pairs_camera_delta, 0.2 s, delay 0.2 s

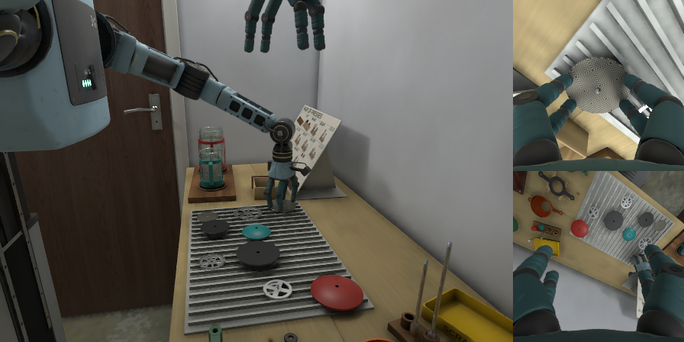R 42 -211 534, 1 95 31, -65 -23 73, 110, tips 19 -63 131, 19 63 131, -19 63 131, -19 -63 131. L 79 93 1006, 1 95 32, -58 27 -77, 59, tips 19 37 131, 19 -38 131, -19 -38 131, -19 36 131. Base. Camera 1201, -1 -95 -32

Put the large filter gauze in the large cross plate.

R: position x=+0 y=+0 z=+0 grip=-1 index index_x=+0 index_y=+0 index_z=+0 middle middle_x=+0 middle_y=+0 middle_z=+0 ring ring_x=+0 ring_y=+0 ring_z=+0 | L: rotation rx=+0.0 ry=+0.0 rz=-0.1 grip=+15 thumb thumb_x=+0 thumb_y=+10 thumb_z=+0 index index_x=+0 index_y=-8 index_z=+0 middle middle_x=+0 middle_y=-9 middle_z=+0 ring ring_x=+0 ring_y=+10 ring_z=+0 | base forward=+0 left=+0 turn_left=+0.0
